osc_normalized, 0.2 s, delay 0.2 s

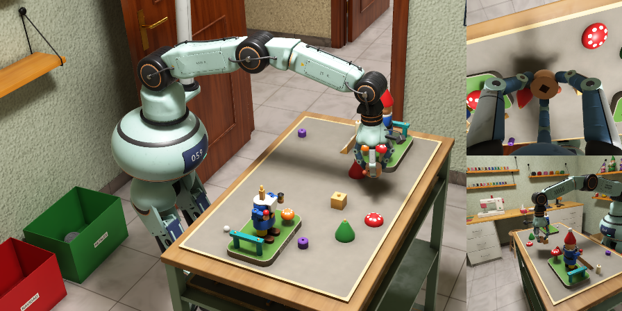R 704 8 106, 6 0 -100, -67 -74 -4, 40, tips 0 -28 146, 25 14 146, -24 14 146. Base. Camera 1226 -1499 1126, -47 71 -52, 86 51 -9

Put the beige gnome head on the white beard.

[-0.140, -0.247, 0.140, -0.006, 0.023, 0.481, 0.64, 0.000, 0.000, 0.000, 0.000, 0.000, 0.000, 0.000, 0.000, 0.000, 0.000, 0.000, 0.000]
